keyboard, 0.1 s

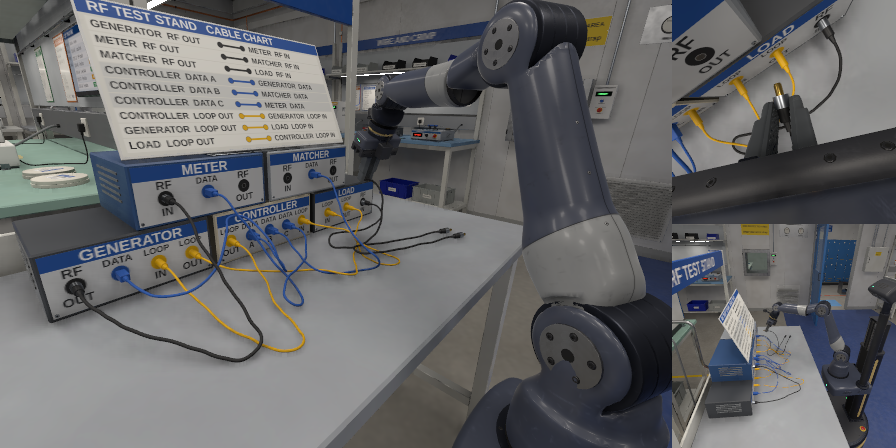R 81 161 862, -21 91 36, 86 -1 51, 15. Base. Camera 319, 1 33 94, 100 -2 0

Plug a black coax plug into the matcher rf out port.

> a13 r6 s2 q5 x8
